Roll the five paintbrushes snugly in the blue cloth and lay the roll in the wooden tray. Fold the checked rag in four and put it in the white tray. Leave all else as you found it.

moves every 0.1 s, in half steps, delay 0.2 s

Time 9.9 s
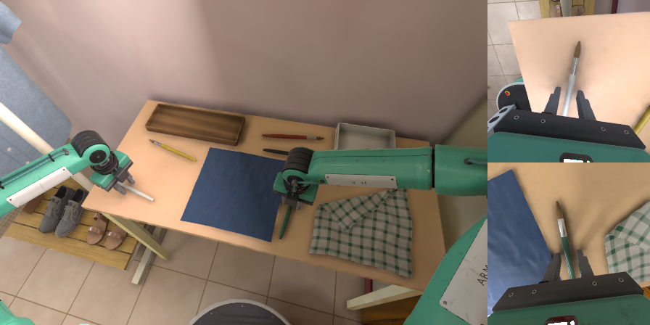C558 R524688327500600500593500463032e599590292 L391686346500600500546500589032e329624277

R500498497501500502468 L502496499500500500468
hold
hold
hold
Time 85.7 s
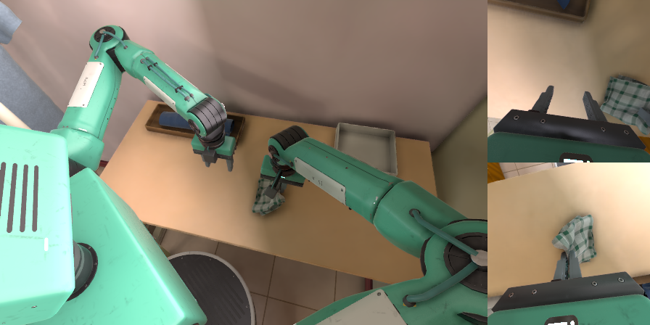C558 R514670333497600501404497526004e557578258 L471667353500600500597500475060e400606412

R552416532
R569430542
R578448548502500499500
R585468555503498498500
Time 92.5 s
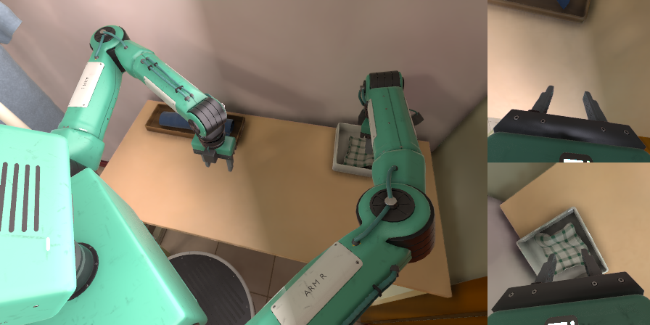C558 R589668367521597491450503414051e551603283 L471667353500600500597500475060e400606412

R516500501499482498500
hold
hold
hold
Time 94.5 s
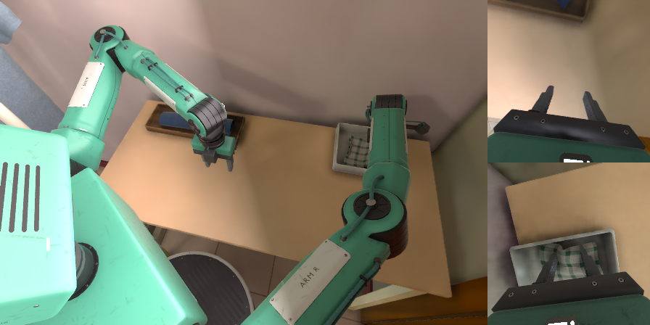C558 R601686368526596494474501403048e550616287 L471667353500600500597500475060e400606412

R498500497
hold
hold
R498480497
R495458496
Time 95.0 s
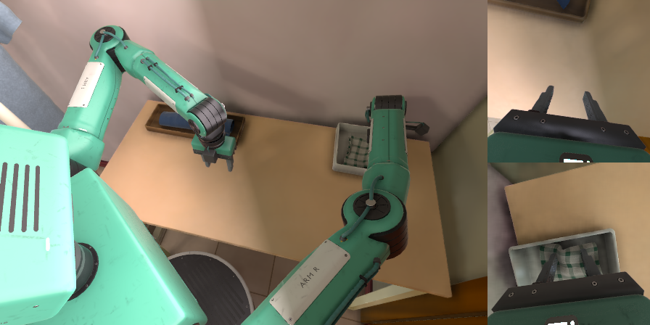C558 R601686368526596494474501403048e550616287 L471667353500600500597500475060e400606412

R492440499
R486436498e493464505
R470434492500500503500
R453436482502500506505
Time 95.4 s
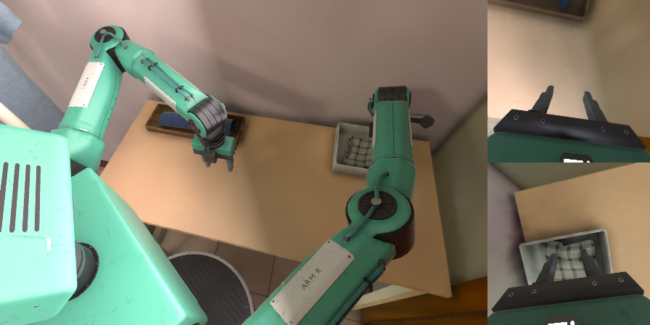C558 R600677368526596494474501403048e550612286 L471667353500600500597500475060e400606412

R434452468504500512500
R416468456504500517503
R408476452504500519500
R408478452504500519503
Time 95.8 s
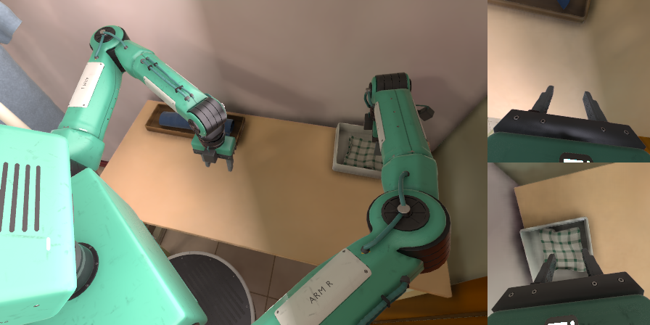C558 R588666364520598495475501403056e554600278 L471667353500600500597500475060e400606412

R407480450504500519500
R411480452504500519500e519480450
R428484463503500515500
R447488473502502510500
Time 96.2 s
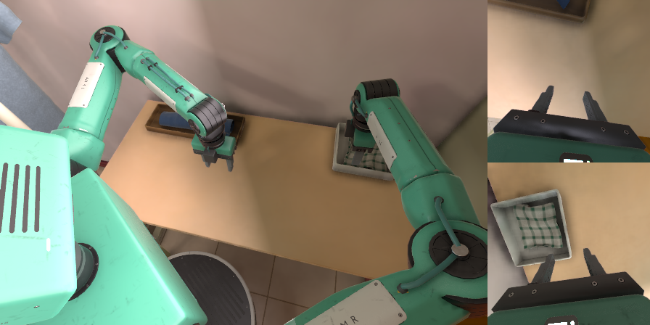C558 R568661353507600499475500403059e561592264 L471667353500600500597500475060e400606412

R473494485
R491496494500500503500
hold
hold
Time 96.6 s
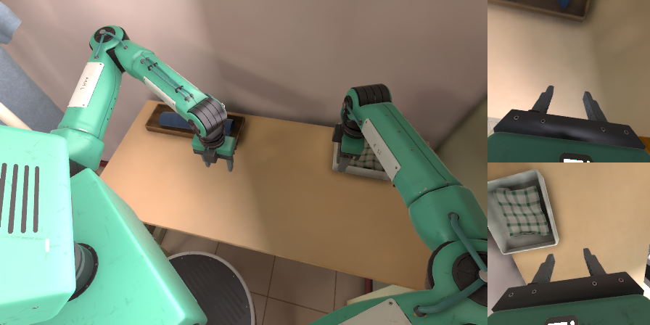C558 R559659349501600500474500403059e563589257 L471667353500600500597500475060e400606412

hold
hold
hold
hold
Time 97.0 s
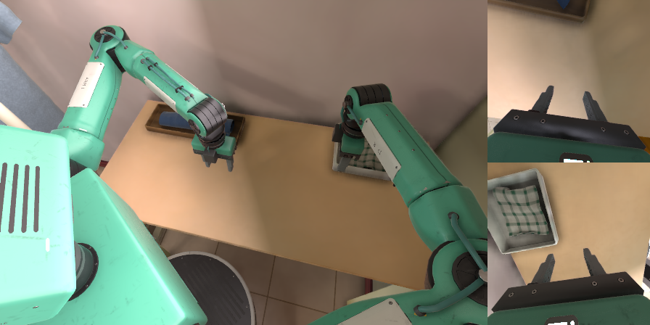C558 R558659349500600500474500403059e563590257 L471667353500600500597500475060e400606412

hold
hold
hold
hold
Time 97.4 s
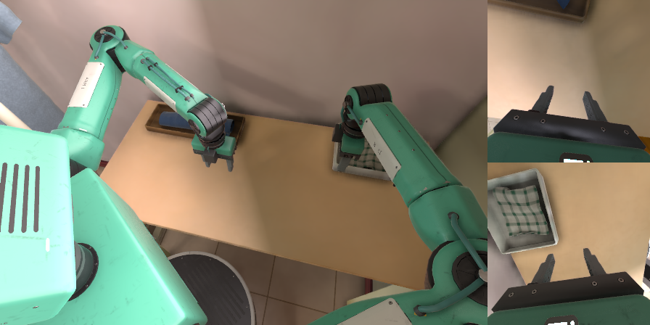C558 R558659349500600500474500403059e563590257 L471667353500600500597500475060e400606412

done
